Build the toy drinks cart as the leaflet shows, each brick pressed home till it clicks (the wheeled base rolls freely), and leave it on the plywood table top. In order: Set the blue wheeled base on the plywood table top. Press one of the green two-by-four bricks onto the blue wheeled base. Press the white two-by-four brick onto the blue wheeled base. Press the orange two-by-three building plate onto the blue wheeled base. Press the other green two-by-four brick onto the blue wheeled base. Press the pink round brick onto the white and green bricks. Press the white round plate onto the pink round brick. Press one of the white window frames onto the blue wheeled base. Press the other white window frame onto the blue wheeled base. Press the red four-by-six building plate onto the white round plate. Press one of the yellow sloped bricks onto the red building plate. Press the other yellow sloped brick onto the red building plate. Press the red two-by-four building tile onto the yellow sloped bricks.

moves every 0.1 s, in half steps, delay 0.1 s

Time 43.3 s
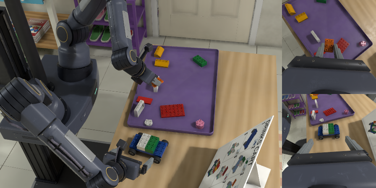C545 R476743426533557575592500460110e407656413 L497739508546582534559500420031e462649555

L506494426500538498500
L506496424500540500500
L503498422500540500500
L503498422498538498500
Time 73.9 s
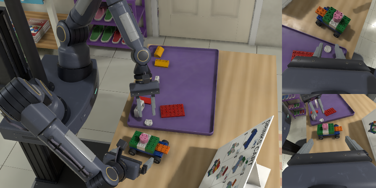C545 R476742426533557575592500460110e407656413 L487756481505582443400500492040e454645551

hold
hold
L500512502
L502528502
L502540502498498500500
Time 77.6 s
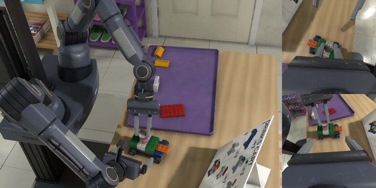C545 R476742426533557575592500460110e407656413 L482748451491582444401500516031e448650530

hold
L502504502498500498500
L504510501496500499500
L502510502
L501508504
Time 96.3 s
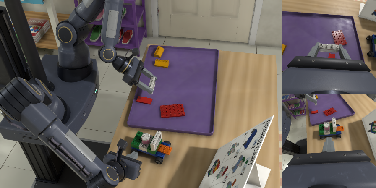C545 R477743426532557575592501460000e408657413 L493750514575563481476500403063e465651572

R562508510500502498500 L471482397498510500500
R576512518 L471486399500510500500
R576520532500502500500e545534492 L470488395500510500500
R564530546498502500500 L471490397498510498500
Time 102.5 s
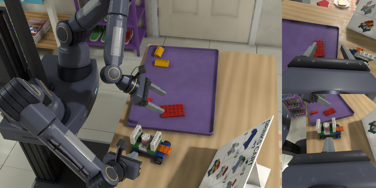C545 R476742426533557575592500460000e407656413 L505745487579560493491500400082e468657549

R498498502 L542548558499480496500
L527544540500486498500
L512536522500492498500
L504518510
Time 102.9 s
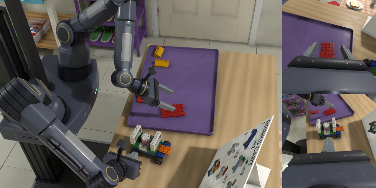C545 R476742426533557575592500460000e407656413 L513755498581559503503500400082e473662549

hold
hold
hold
L500512500
L500526500500498502500
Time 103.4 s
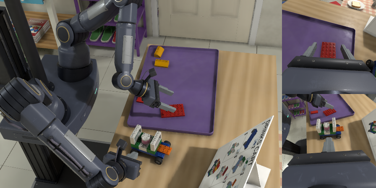C545 R476742426533557575592500460000e407656413 L513756498581559503504500400082e474664548

L500538502
L500542502
L498536502
L498526502
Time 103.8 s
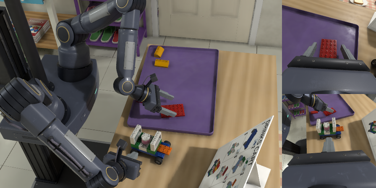C545 R477742426533557575592500460000e407656413 L513764498580559504505500400082e476669545

hold
L498502502
hold
L498498502498500500460
L498498502498500500460
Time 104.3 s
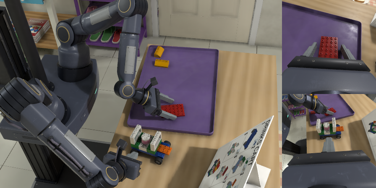C545 R476742426533557575592500460000e407656413 L513767498580559504505500400082e477672543

L498498502500500500460
hold
L498500502500500498460
L498500502500500498460
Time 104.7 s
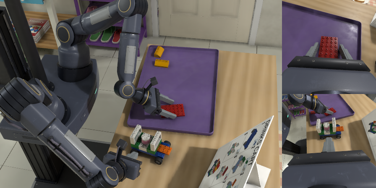C545 R476742426533557575592500460000e407656413 L513767498580559504505500400064e477672544

L498500502500500500490
L498500502500500500490
L498488502500500500490
L498468500
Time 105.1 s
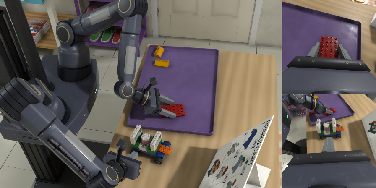C545 R476742426533557575592500460000e407656413 L513767498581559504505500400063e477672543

L490442489500506500500
L477426473500514500500
L462420454500520500500
L449430437500524500500
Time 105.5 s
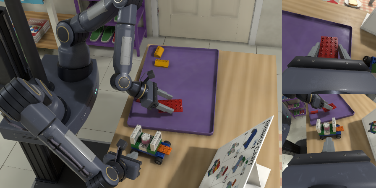C545 R476742426533557575592500460000e407656413 L510755494581559499498500400063e473664547

L439444427500526500500
L434454420498526500500e479486481
L432464418498526500500
L429472416500528500500
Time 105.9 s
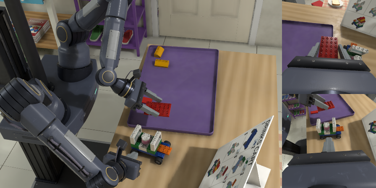C545 R476743426533557575592500460000e407657413 L497743477579559483479500402063e467657545

L427480417500526498500
L430490420500524498500
L444502434500520500500
L465516459
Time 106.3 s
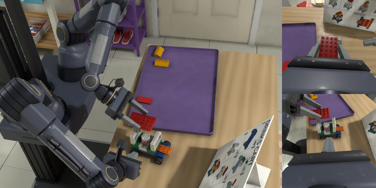C545 R476742426533557575592500460000e407656413 L482740459575559469461501408063e462657536

L481518481498504500500
L491510493
hold
hold
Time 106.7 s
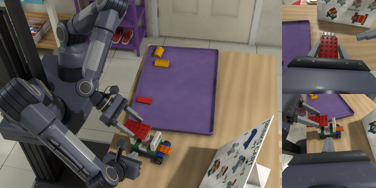C545 R476742426533557575592500460000e407656413 L478743455573559466458500409063e461660531

hold
hold
L499498504
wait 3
L510500498
L519502495
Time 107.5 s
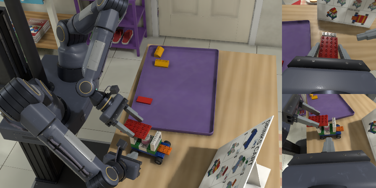C545 R476742426533557575592500460000e407656413 L478743455573559466458500409063e461660531

L525502492
L525502490
L525502490
L521502492
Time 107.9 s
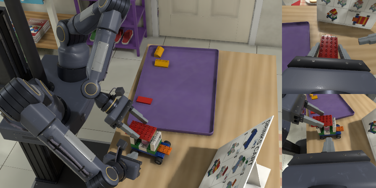C545 R476742426533557575592500460000e407656413 L483744453573559466458500409063e463662531

L512502496
L502504502
L498508502
L498510502502500500500
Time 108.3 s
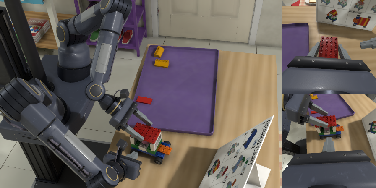C545 R476742426533557575592500460000e407656413 L487745451573559466458500409063e464663530

L498508502
hold
hold
hold
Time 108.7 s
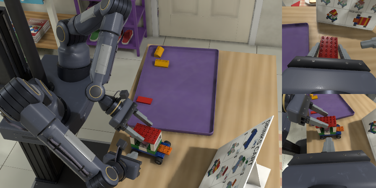C545 R476742426533557575592500460000e407656413 L487745451574559466458501409063e464663530

hold
R498498502 L498516502
L498522502503500504500
L497528505
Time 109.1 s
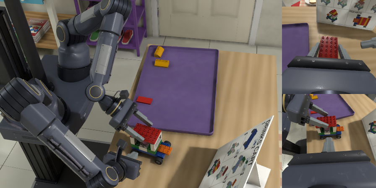C545 R476742426533557575592500460000e407657413 L487745451574558466458501409063e464664530

L497528505503500506500
hold
L497524505
L497516505503500506500
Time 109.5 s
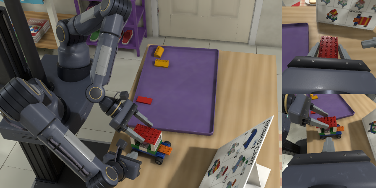C545 R476742426533557575592500460000e407657412 L487746451574558466458501409063e464664529

L497506505
L497498505501500504500
L499492504500500500500
L498488502
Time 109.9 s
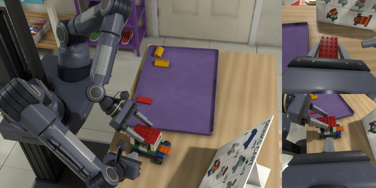C545 R476743426533557575592500460000e407657413 L487746451573559467458501409063e464664530

L498488502
L498492502
L498496502
hold
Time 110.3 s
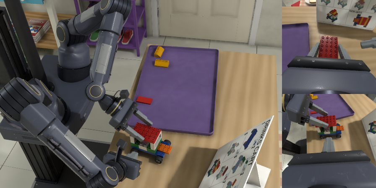C545 R476742426533557575592500460000e407656413 L487745451574559467458501409063e464663530

hold
L498502502
L498506502
L498506502
L498504502498500500513
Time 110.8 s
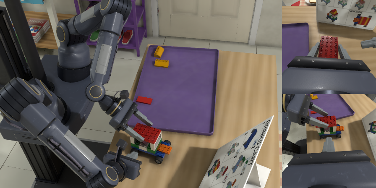C545 R476742426533557575592500460000e407656413 L487746451574559467458501409063e464663530

hold
L498498502500500500500
hold
hold
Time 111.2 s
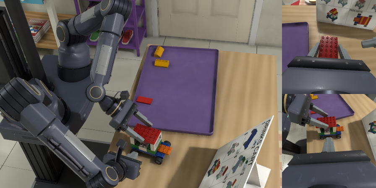C545 R476742426533557575592500460000e407656413 L486746451573559467458500409064e464664530

hold
L498496502500500500506
L498478502
L499460508
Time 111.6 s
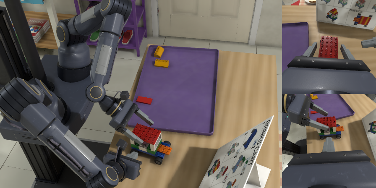C545 R476742426533557575592500460000e407656413 L487746451573559467458501409082e464664530

L504456538500506502500
L509464569503514506500
L510480587506522511500
L511494591509530515500
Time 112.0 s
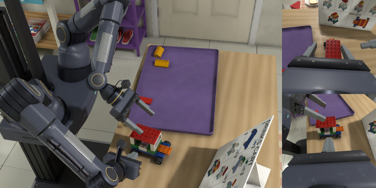C545 R476742426533557575592500460000e407656413 L488738459571561464454501411082e464656541

L509500590509532515500
L508502588511532514500e489478617
L508506588512532514500
L509508590512532514500
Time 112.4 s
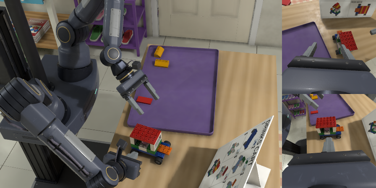C545 R476742426533557575592500460000e407657413 L490738478554570454434501424082e463649568

L509506588512530512500
L507506580512528510500e481504582
L509508580513528508500e501526589
L509510580513530508500
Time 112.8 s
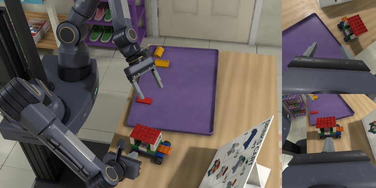C545 R476742426533557575592500460000e407657413 L492739496536579450419500441082e457647587

L508508582513532508500
L508510588515532508500
L509512594517534507500
L509514594517534507500
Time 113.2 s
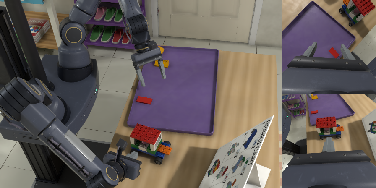C545 R476742426533557575592500460000e407657413 L495741514521586453408500460082e457655607

L509516592517532505500
L509516594519532503500
L510518596519534503500
L511518593519534503500
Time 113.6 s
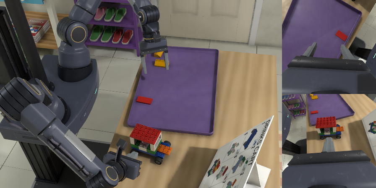C545 R476742426533557575592500460000e407657413 L497744534507592461401500484082e454663620

L513520593520534501500
L511522593520532499500
L511528593518530499500
L513534593516528497500
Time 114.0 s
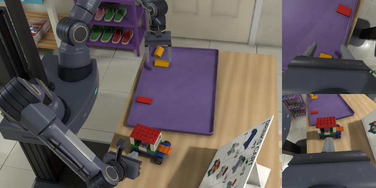C545 R476742426533557575592500460000e407657413 L500748554498596473400500509082e452668626

L513536579514522498500
L507536554510514498500
L503528530
L500512510502502500500
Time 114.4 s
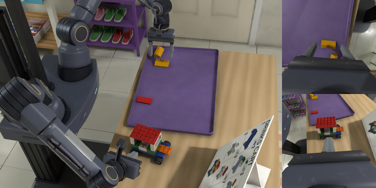C545 R476742427533557575592500460000e407657413 L503756571495598483403500525082e451672630

hold
hold
hold
hold
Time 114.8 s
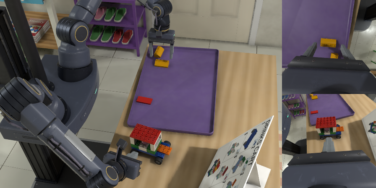C545 R476742427533557575592500460000e407657413 L503758572495598483403499526082e451673631

L498498498
hold
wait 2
L500512500500500498500
L502526500
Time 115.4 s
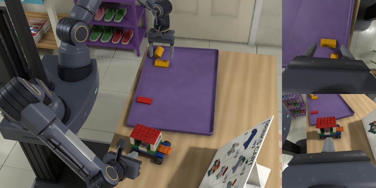C545 R476742427533557575592500460000e407657413 L503758572495598483403499526082e451673630

L502538500
L500542500
L498534500
L498524500
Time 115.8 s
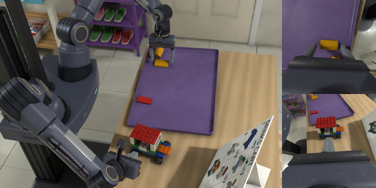C545 R477742427533557575592500460000e407657413 L504765572496599483403500526082e454677631

L498510500
hold
hold
L498498500500500500460
L498498500500500500460
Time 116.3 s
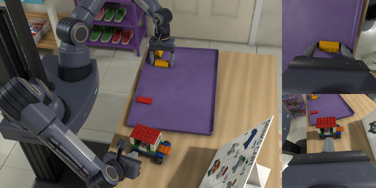C545 R476742427533557575592500460000e407657413 L504769572496599483403500526082e455679631

L500498500500500500460
hold
L498500500500500500460
L498500500500500498490
